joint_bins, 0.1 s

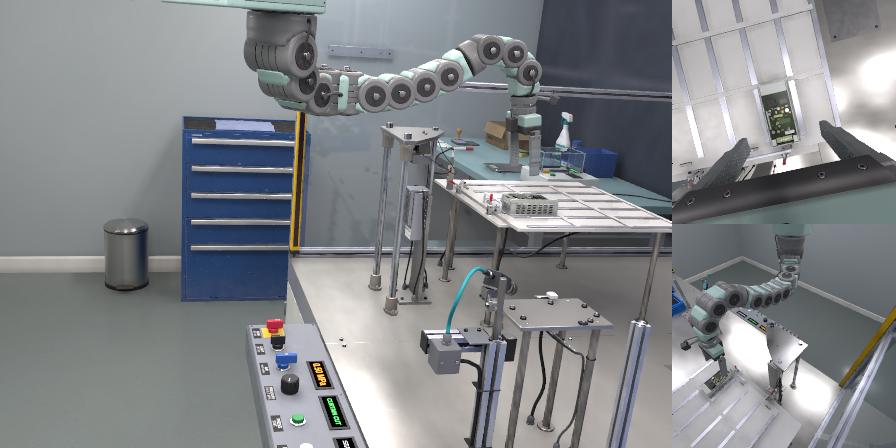R joints -2 30 20 9 0 -38 0, 726 -327 1247, 12 -10 -99, -62 -79 0, 110. Torso joints 455. Base. Camera -1050 -1144 1607, 74 61 -28, 65 -76 7

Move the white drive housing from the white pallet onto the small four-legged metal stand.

130 129 127 126 127 130 128 255 128 128 128 128
